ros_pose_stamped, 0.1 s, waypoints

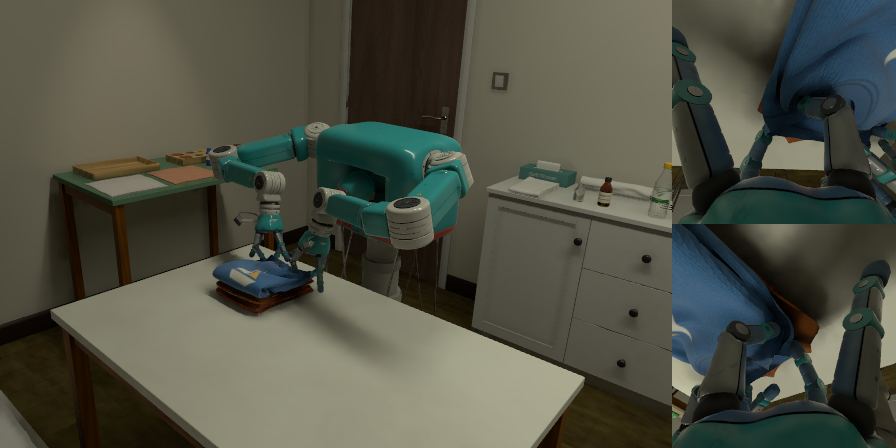R 390 -67 54, 19 24 -95, -98 1 -19, 16, tips 0 -15 122, 88 0 116, 0 15 123, -90 0 114. L 372 76 52, 24 -17 -96, 94 -19 27, 22, tips 0 20 123, 96 0 109, 0 -15 121, -96 0 109. Base. Camera 1164 1118 655, -62 -71 -33, -76 64 3
right_pose: {position: {x: 0.3900, y: -0.0670, z: 0.0541}, orientation: {x: -0.704, y: 0.693, z: 0.019, w: 0.154}}
right_gripper: {position: 0.0164}
right_thumb: {thumb_x: 0.0000, thumb_y: -0.0152, thumb_z: 0.1221}
right_index: {index_x: 0.0876, index_y: 0.0000, index_z: 0.1157}
right_middle: {middle_x: 0.0000, middle_y: 0.0146, middle_z: 0.1227}
right_ring: {ring_x: -0.0898, ring_y: 0.0000, ring_z: 0.1140}
left_pose: {position: {x: 0.3721, y: 0.0760, z: 0.0517}, orientation: {x: 0.770, y: 0.620, z: 0.041, w: 0.144}}
left_gripper: {position: 0.0218}
left_thumb: {thumb_x: 0.0000, thumb_y: 0.0198, thumb_z: 0.1232}
left_index: {index_x: 0.0963, index_y: 0.0000, index_z: 0.1085}
left_middle: {middle_x: 0.0000, middle_y: -0.0154, middle_z: 0.1211}
left_ring: {ring_x: -0.0957, ring_y: 0.0000, ring_z: 0.1091}
base: {forward: 0.0000, left: 0.0000, turn_left: 0.000}

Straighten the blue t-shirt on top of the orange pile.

right_pose: {position: {x: 0.3856, y: -0.0692, z: 0.0493}, orientation: {x: -0.702, y: 0.698, z: 0.027, w: 0.140}}
right_gripper: {position: 0.0172}
right_thumb: {thumb_x: 0.0000, thumb_y: -0.0158, thumb_z: 0.1229}
right_index: {index_x: 0.0940, index_y: 0.0000, index_z: 0.1104}
right_middle: {middle_x: 0.0000, middle_y: 0.0144, middle_z: 0.1227}
right_ring: {ring_x: -0.0931, ring_y: 0.0000, ring_z: 0.1112}
left_pose: {position: {x: 0.3667, y: 0.0767, z: 0.0484}, orientation: {x: 0.771, y: 0.622, z: 0.028, w: 0.134}}
left_gripper: {position: 0.0336}
left_thumb: {thumb_x: 0.0000, thumb_y: 0.0198, thumb_z: 0.1231}
left_index: {index_x: 0.0961, index_y: 0.0000, index_z: 0.1090}
left_middle: {middle_x: 0.0000, middle_y: -0.0280, middle_z: 0.1262}
left_ring: {ring_x: -0.0965, ring_y: 0.0000, ring_z: 0.1087}
base: {forward: 0.0004, left: 0.0000, turn_left: 0.000}
